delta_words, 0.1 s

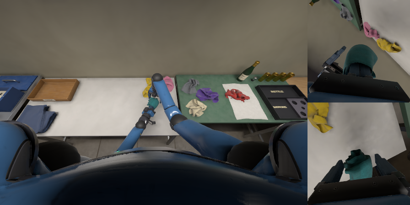R 13 736 456, -4 99 -10, 90 0 -43, 94. L 0 757 421, 42 15 89, -76 60 25, 6. Base. Head 0 60. Camera 950, 0 87 50, 100 0 0

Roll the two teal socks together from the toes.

R left 2 down 19 near 3 tipaway 0 L right 0 tipaway 0 close 6 B500500500
